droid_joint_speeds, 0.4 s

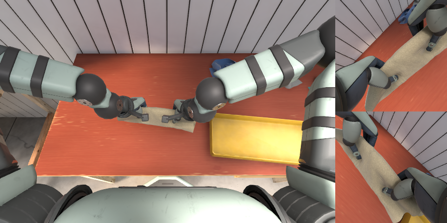R joints 114 20 63 134 57 25 19, 372 -26 979, -20 21 -96, 98 10 -18, 0, tips 16 30 104, 17 44 106, 4 38 104, -10 42 100. L joints 122 33 49 137 42 24 -1, 381 87 978, -20 -20 -96, -97 17 16, 0, tips 14 -35 102, 15 -47 105, 4 -43 103, -10 -45 100. Torso joints 800. Base. Head 0 62. Camera 119 1 1514, 47 0 -88, 0 -100 0

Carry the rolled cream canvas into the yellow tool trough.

[0.00, -0.01, 0.01, 0.02, 0.02, 0.00, 0.03, 1.00, 0.000, 0.000, 0.000, 0.000, 0.000, 0.000, 0.000, 0.000, 0.000, 0.000, 0.000, 0.000, 0.01, 0.01, 0.00, 0.01, 0.00, -0.02, 0.01, 1.00, 0.000, 0.000, 0.000, 0.000, 0.000, 0.000, 0.000, 0.000, 0.000, 0.000, 0.000, 0.000, 0.000, 0.000, 0.000, 0.000, 0.00, 0.00]
